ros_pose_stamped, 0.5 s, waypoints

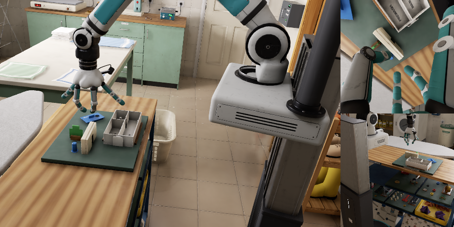R 617 46 1080, -1 -1 -100, -21 98 -1, 38, tips 0 -33 146, 111 -36 131, 14 19 147, -14 19 147, -111 -36 131. Camera 79 922 1582, 23 -86 -45, -95 -30 9
pose: {position: {x: 0.6173, y: 0.0461, z: 1.0802}, orientation: {x: 0.106, y: -0.994, z: 0.005, w: 0.004}}
gripper: {position: 0.0382}
thumb: {thumb_x: 0.0000, thumb_y: -0.0333, thumb_z: 0.1464}
index: {index_x: 0.1108, index_y: -0.0362, index_z: 0.1311}
middle: {middle_x: 0.0143, middle_y: 0.0193, middle_z: 0.1465}
ring: {ring_x: -0.0143, ring_y: 0.0193, ring_z: 0.1465}
little: {little_x: -0.1108, little_y: -0.0362, little_z: 0.1311}

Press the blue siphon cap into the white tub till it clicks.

pose: {position: {x: 0.6669, y: 0.0869, z: 0.9936}, orientation: {x: 0.118, y: -0.993, z: 0.004, w: 0.001}}
gripper: {position: 0.0175}
thumb: {thumb_x: 0.0000, thumb_y: -0.0223, thumb_z: 0.1464}
index: {index_x: 0.1128, index_y: -0.0362, index_z: 0.1291}
middle: {middle_x: 0.0114, middle_y: 0.0169, middle_z: 0.1467}
ring: {ring_x: -0.0114, ring_y: 0.0169, ring_z: 0.1467}
little: {little_x: -0.1128, little_y: -0.0362, little_z: 0.1291}
